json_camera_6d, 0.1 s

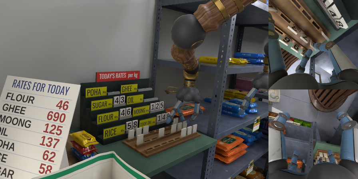R 586 101 968, -6 98 20, -98 -2 -20, 195, tips 0 -110 179, 109 0 179, 0 109 179, -109 0 179. L 271 157 1123, -6 98 20, -65 -19 73, 15, tips 0 17 178, 146 0 158, 0 -18 179, -144 0 159. Base. Camera 436, 7 -98 -20
{"right": {"position": [0.586, 0.101, 0.968], "rotation": [0.188, 0.209, -0.960, -0.980, -0.023, -0.197], "gripper": 0.195, "thumb": [0.000, -0.110, 0.179], "index": [0.109, 0.000, 0.179], "middle": [0.000, 0.109, 0.179], "ring": [-0.109, 0.000, 0.179]}, "left": {"position": [0.271, 0.157, 1.123], "rotation": [-0.756, 0.084, -0.650, -0.652, -0.191, 0.734], "gripper": 0.015, "thumb": [0.000, 0.017, 0.178], "index": [0.146, 0.000, 0.158], "middle": [0.000, -0.018, 0.179], "ring": [-0.144, 0.000, 0.159]}, "base": [0.000, 0.000, 0.000]}

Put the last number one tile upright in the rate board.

{"right": {"position": [0.586, 0.101, 0.968], "rotation": [0.188, 0.208, -0.960, -0.980, -0.023, -0.197], "gripper": 0.195, "thumb": [0.000, -0.110, 0.179], "index": [0.109, 0.000, 0.179], "middle": [0.000, 0.109, 0.179], "ring": [-0.109, 0.000, 0.179]}, "left": {"position": [0.270, 0.168, 1.125], "rotation": [-0.755, 0.084, -0.650, -0.652, -0.193, 0.733], "gripper": 0.011, "thumb": [0.000, 0.016, 0.178], "index": [0.146, 0.000, 0.157], "middle": [0.000, -0.016, 0.179], "ring": [-0.145, 0.000, 0.157]}, "base": [0.000, 0.000, 0.000]}
